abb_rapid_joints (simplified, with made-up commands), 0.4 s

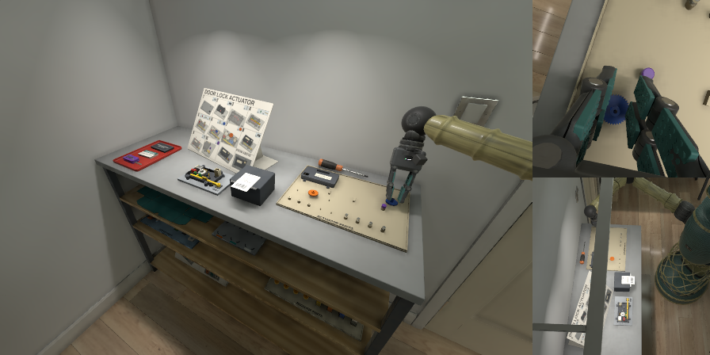R joints 116 75 69 97 -64 -105 -119, 619 -524 51, -31 22 -93, 59 81 -1, 23. Torso joints 482. Base. Camera 138 -17 490, 82 -14 -55, -17 -98 0
MoveAbsJ [116.3,74.6,68.7,97.0,-64.0,-105.0,-119.5], v10, fine, tool0;
g_MoveTo 22.7;
Set_torso [482.4];
Set_base [0.0,0.0,0.0];

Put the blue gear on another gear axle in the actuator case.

MoveAbsJ [115.8,74.7,68.2,97.2,-64.3,-104.0,-119.8], v30, fine, tool0;
g_MoveTo 0.0;
